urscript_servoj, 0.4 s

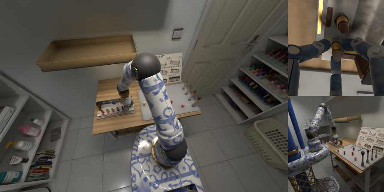R joints -20 34 8 115 -10 29 55, 440 192 65, 3 1 -100, 94 -35 2, 20, tips 0 -18 146, 16 9 147, -16 9 146. Torso joints 506. Base. Head -11 54. Camera 12 137 771, 58 -12 -80, -20 -98 0
servoj([-0.3460, 0.5990, 0.1471, 2.0049, -0.1716, 0.5138, 0.9674])
rq_move(218)
set_thumb([0.000, -0.018, 0.146])
set_index([0.016, 0.009, 0.147])
set_middle([-0.016, 0.009, 0.146])
set_torso([0.506])
set_base([0.000, 0.000, 0.0000])
set_head([-0.1985, 0.9341])

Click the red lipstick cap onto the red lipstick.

servoj([-0.2989, 0.5022, 0.1687, 2.0257, -0.1467, 0.5891, 0.9193])
rq_move(207)
set_thumb([0.000, -0.022, 0.146])
set_index([0.019, 0.011, 0.147])
set_middle([-0.018, 0.011, 0.146])
set_head([-0.1970, 0.9341])
